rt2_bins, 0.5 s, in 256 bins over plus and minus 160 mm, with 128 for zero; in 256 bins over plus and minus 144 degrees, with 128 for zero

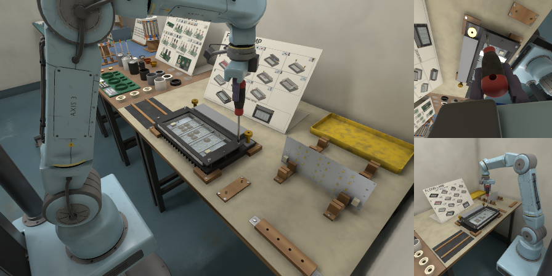R 514 -87 225, 0 0 -100, -85 -53 0, 31. Base. Camera 99 -479 499, 48 63 -61, 78 -63 -3

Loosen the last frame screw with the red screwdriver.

0 114 126 128 128 128 176 166 128 128 128
